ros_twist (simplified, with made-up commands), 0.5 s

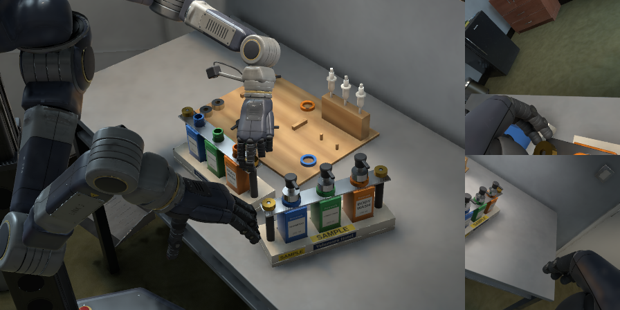R 271 -521 384, 0 0 -100, 98 20 0, 96, tips 15 -12 123, 21 106 124, 4 106 125, -13 107 122, -28 104 102. L 418 -64 144, 1 1 -100, 37 93 1, 32, tips 15 -23 124, 25 -69 125, 6 -71 126, -10 -40 60, -21 -39 55. Base. Camera 212 -1287 1160, 10 77 -63, 98 -19 -7

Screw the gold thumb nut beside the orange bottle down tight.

right_twist: {linear: {x: 0.000, y: -0.001, z: 0.000}, angular: {x: 0.00, y: 0.00, z: 0.00}}
right_gripper: {position: 0.096}
right_thumb: {thumb_x: 0.000, thumb_y: 0.000, thumb_z: 0.000}
right_index: {index_x: 0.000, index_y: 0.000, index_z: 0.000}
right_middle: {middle_x: 0.000, middle_y: 0.000, middle_z: 0.000}
right_ring: {ring_x: 0.000, ring_y: 0.000, ring_z: 0.000}
right_little: {little_x: 0.000, little_y: 0.000, little_z: 0.000}
left_twist: {linear: {x: -0.001, y: 0.000, z: 0.000}, angular: {x: 0.01, y: 0.00, z: 1.78}}
left_gripper: {position: 0.032}
left_thumb: {thumb_x: 0.001, thumb_y: 0.001, thumb_z: 0.002}
left_index: {index_x: -0.002, index_y: -0.001, index_z: -0.002}
left_middle: {middle_x: 0.000, middle_y: 0.000, middle_z: 0.000}
left_ring: {ring_x: 0.000, ring_y: 0.000, ring_z: 0.004}
left_little: {little_x: -0.001, little_y: 0.000, little_z: 0.005}
cmd_vel: {linear: {x: 0.000, y: 0.000}, angular: {z: 0.000}}
